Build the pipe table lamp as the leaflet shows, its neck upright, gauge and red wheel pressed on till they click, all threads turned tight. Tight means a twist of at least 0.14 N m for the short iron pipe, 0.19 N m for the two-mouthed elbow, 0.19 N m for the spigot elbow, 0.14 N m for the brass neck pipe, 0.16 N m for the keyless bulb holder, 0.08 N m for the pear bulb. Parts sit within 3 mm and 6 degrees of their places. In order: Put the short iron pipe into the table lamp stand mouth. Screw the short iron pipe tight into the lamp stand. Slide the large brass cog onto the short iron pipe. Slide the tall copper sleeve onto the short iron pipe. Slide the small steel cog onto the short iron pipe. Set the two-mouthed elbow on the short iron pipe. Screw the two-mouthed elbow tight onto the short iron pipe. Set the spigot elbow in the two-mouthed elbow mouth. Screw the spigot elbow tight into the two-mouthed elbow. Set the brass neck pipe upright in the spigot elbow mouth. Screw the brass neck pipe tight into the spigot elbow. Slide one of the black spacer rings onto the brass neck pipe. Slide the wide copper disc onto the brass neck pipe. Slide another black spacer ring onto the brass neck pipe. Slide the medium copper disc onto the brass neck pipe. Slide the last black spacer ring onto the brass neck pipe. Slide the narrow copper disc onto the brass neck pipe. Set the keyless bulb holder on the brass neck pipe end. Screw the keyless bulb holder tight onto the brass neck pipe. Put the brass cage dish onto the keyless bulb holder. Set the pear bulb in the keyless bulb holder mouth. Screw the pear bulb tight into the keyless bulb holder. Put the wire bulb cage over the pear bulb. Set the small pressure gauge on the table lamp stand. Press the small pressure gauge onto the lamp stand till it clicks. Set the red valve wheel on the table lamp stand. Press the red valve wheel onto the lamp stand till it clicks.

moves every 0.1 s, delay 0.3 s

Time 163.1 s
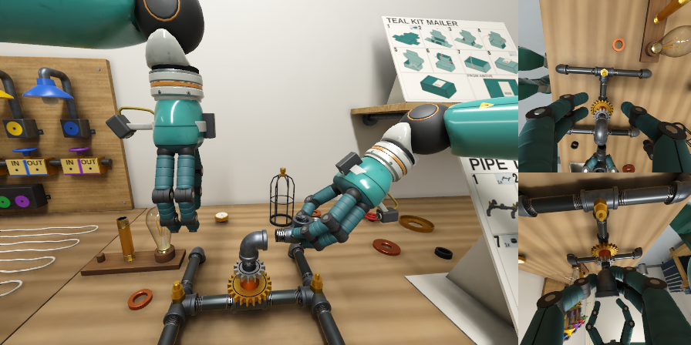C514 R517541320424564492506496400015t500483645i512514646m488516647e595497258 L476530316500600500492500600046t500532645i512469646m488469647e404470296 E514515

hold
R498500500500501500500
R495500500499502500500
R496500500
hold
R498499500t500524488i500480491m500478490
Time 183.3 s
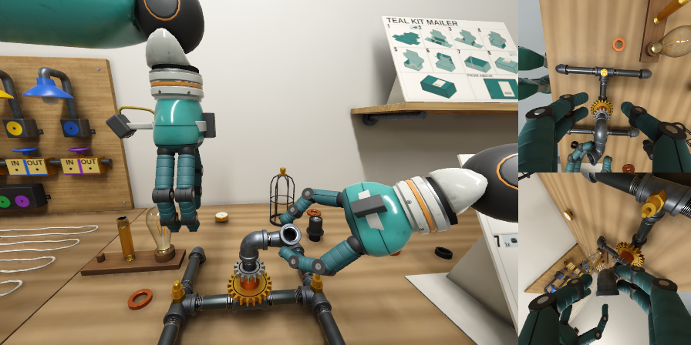C514 R513541317421547539504567426032t500475645i512524647m488524646e610507240 L476530316500600500492500600046t500532645i512469646m488469647e404470297 E514515

Rt500505500i500495500m500501500
R500500500t500502500i500495500m500501500
Rt500499500i500495500
Rt500505498i500496498m500494498
Rt500516493i500489495m500487496
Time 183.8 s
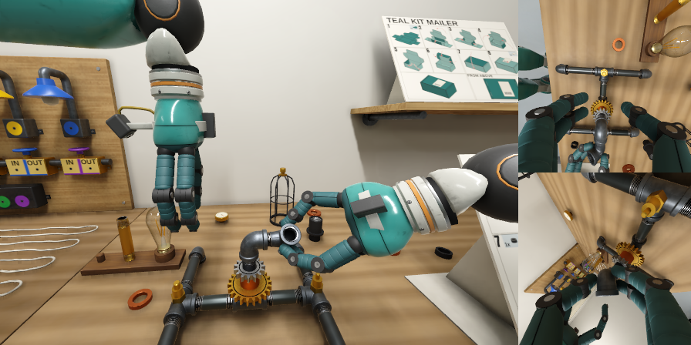C514 R513541317421547539504567426020t500482646i512517647m488521647e610507240 L476530316500600500492500600046t500532645i512469646m488469647e404470297 E514515

Rt500520491i500487494m500485495
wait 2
R500500499t500517493
R500500499499500500500t500520491i500487494m500484494
R500499500493500500500t500522489i500485493m500482493
R500499501486500499500t500524488i500483493m500480493
R500499501483500499500m500480492
R500498501482500499500
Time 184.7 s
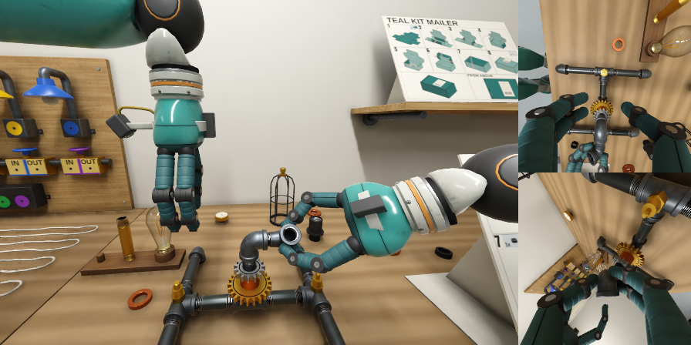C514 R513541317421547539504567426015t500484645i512513646m488520646e610507240 L476530316500600500492500600046t500532645i512469646m488469647e404470297 E514515

R500498501482500499500
R500498501482500499500
R500498501482500499500
R500498501482500499500
R500498501483500499500
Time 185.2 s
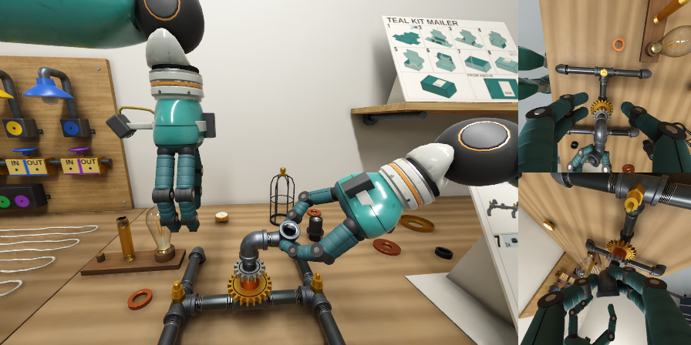C514 R513541318422558523504542409015t500484644i512513646m488520646e606502247 L476530316500600500492500600046t500532645i512469646m488469647e404470296 E514515

R500498502483500498500
R500498502482500499500
R500498502482500499500
R500498502482500499500
R500498502482500499500m500478491
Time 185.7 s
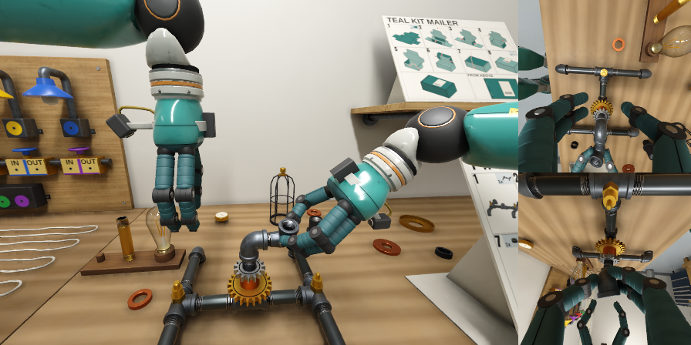C514 R513541318423564503505511401014t500485644i512512646m488520646e599499254 L476530316500600500492500600046t500532645i512469646m488469647e404470296 E514515

R500498502482500499500
R500498502483500499500
R500497501489501499500t500522489i500485493m500476490
hold
hold
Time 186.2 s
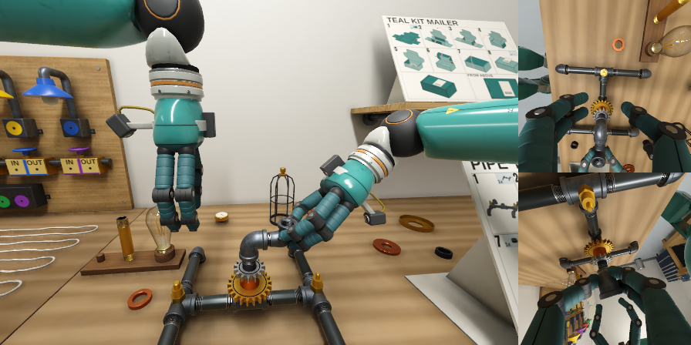C514 R513542319424563482505478402014t500485644i512512646m488521647e588496262 L476530316500600500492500600046t500532645i512469646m488469647e404470296 E514515

R501497500499500501500t500517493i500488495m500481493
Rt500506498i500496498m500493498
Rt500499500i500501500m500501500
Rt500498500i500502500m500502500
Rt500497500i500503500m500503500
